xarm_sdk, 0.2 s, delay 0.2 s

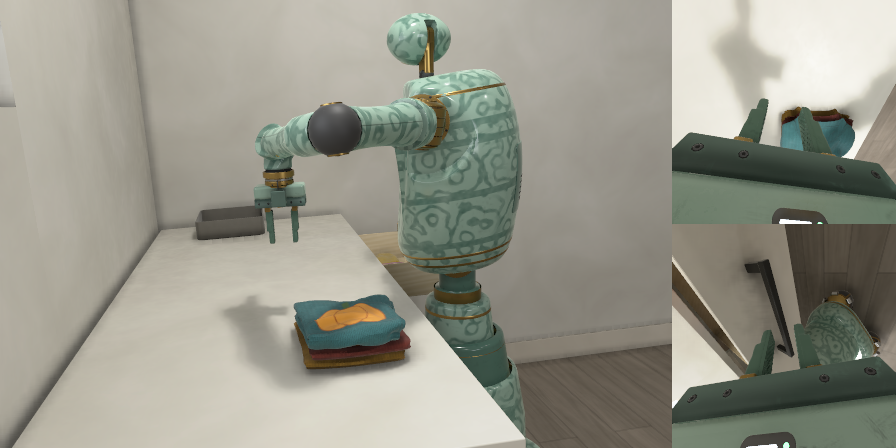R 30 -550 729, 58 44 -69, -65 -26 -71, 27. L 368 316 980, 0 0 -100, -97 -23 0, 41. Base. Camera -66 1510 1282, 25 -94 -22, -97 -24 -6
right.set_servo_cartesian([30.0, -549.6, 729.0, -133.9, 7.9, -60.0])
right.set_gripper_position(211)
left.set_servo_cartesian([368.5, 316.3, 980.4, 180.0, 0.1, -76.7])
left.set_gripper_position(317)
base.move(0.0, 0.0, 0.0)

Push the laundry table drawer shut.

right.set_servo_cartesian([33.7, -547.1, 726.5, -134.0, 7.9, -60.0])
left.set_servo_cartesian([368.3, 316.3, 980.5, 180.0, 0.1, -76.7])
base.move(0.0, -0.1, 0.0)
